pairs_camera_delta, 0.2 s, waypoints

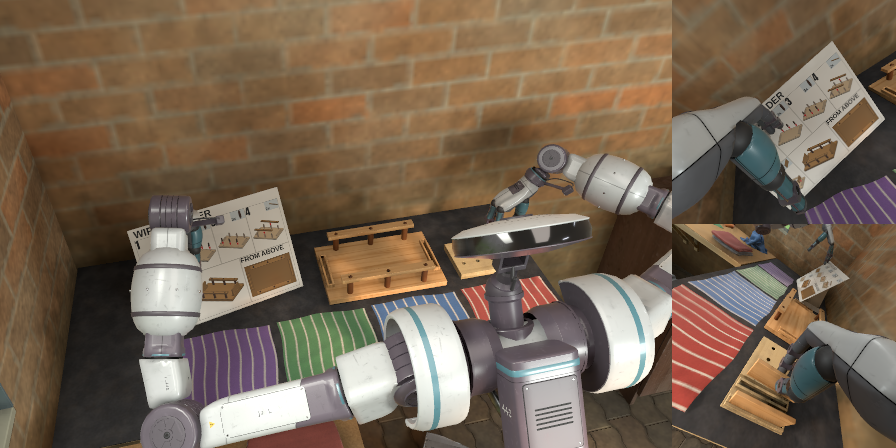R 499 17 1794, -3 78 63, -97 11 -19, 3, tips 22 45 153, 30 68 154, 6 68 155. L -355 75 1513, 1 77 63, 22 62 -76, 119, tips 21 14 152, 30 -130 154, 6 -130 154. Base. Camera 1261, -1 -77 -63

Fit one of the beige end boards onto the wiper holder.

R: position x=-51 y=-5 z=-12 rotation rx=+0.0 ry=+0.4 rz=+0.3 grip=-3 thumb thumb_x=+1 thumb_y=+14 thumb_z=-5 index index_x=+0 index_y=-8 index_z=-4 middle middle_x=+1 middle_y=-6 middle_z=-3 | L: position x=+0 y=+0 z=+0 | base forward=+0 left=+0 turn_left=+0.0
